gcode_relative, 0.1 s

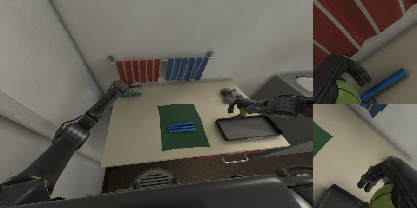R 373 -455 885, 0 0 -100, 100 0 0, 21, tips 15 29 124, 24 65 126, 6 65 126, -10 40 66, -21 39 60. L 668 129 812, 16 1 -99, -99 -5 -16, 28, tips 15 -25 125, 23 -69 126, 7 -68 125, -10 -40 66, -21 -39 60. Base. Head -6 50. Camera 98 -10 1357, 63 -6 -77, -10 -100 0

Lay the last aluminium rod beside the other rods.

T1 G91 G1 X0.0 Y0.0 Z0.0 A0.0 B0.0 C0.0 S20.8
T2 G91 G1 X1.5 Y0.4 Z-4.4 A-0.1 B0.7 C0.0 S28.1
